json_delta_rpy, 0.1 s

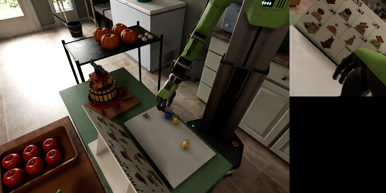R 407 -275 137, 4 -5 -100, 97 -25 5, 35, tips 15 22 124, 24 72 125, 6 72 125, -10 40 67. Base. Camera 972 -48 771, -62 -39 -68, -52 86 -2

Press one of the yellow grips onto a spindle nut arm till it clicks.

{"arm": {"position": {"x": -5.9, "y": 14.9, "z": -9.0}, "rotation": {"roll": 0.9, "pitch": 0.8, "yaw": 1.8}, "grip": 0.37, "ring": {"ring_x": 0.0, "ring_y": 0.0, "ring_z": -1.1}}}
